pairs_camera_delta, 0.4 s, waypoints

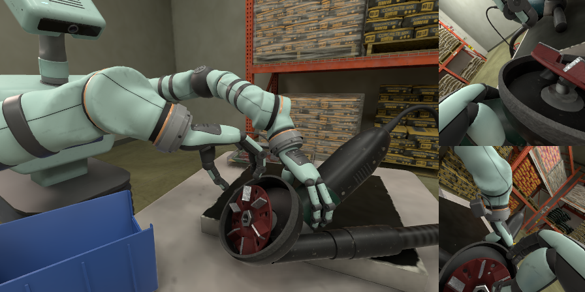R 30 48 352, 38 83 40, 91 -42 -1, 38, tips 12 14 105, 17 64 105, 3 65 105. L 146 120 402, 5 98 18, -46 -14 88, 56, tips -1 -6 103, 20 -73 106, 5 -75 106. Camera 1066, -3 -96 -27

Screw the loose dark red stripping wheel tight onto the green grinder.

R: position x=-19 y=+15 z=-6 rotation rx=+12.8 ry=+16.0 rz=-7.4 grip=+1 thumb thumb_x=+0 thumb_y=+0 thumb_z=+0 index index_x=+0 index_y=+0 index_z=+0 middle middle_x=+0 middle_y=+0 middle_z=+0 | L: position x=+0 y=+4 z=+3 rotation rx=-0.7 ry=-0.1 rz=+0.7 grip=-15 thumb thumb_x=+12 thumb_y=-47 thumb_z=-13 index index_x=-2 index_y=+29 index_z=-5 middle middle_x=-1 middle_y=+18 middle_z=-3
